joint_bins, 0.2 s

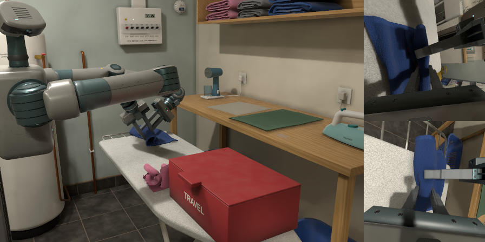R joints 96 2 -104 109 -121 75 21, 572 147 911, 49 18 -85, 87 0 50, 38. L joints 92 21 -117 55 -39 112 -55, 576 201 916, -79 -14 -60, -61 0 80, 28. Torso joints 663. Base. Camera 38 -1261 1369, 44 86 -25, 89 -46 -2

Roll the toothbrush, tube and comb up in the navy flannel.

128 128 128 128 128 128 128 69 130 131 128 134 128 125 131 84 128 128 128 128
